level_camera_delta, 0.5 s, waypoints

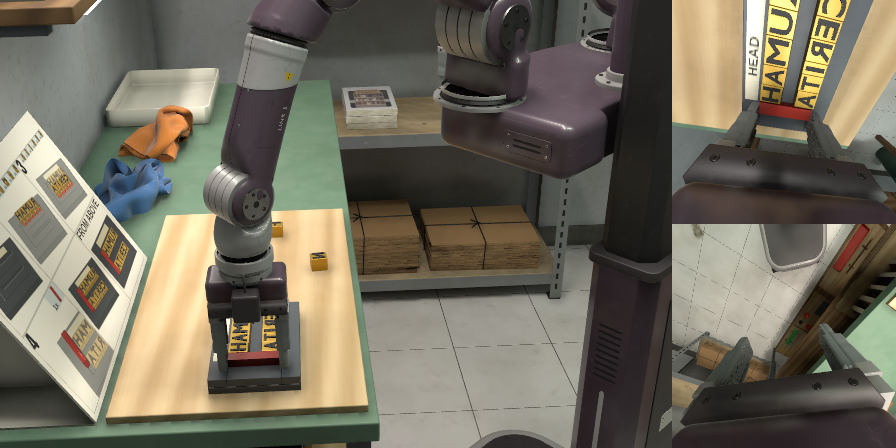R 232 475 1579, 0 100 0, -73 0 -69, 94. L -117 626 903, 1 100 0, 100 -1 5, 66. Base. Camera 675, -1 44 90, 100 2 0

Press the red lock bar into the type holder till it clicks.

R500500500500500500500 L501508500500500500487 B500500500
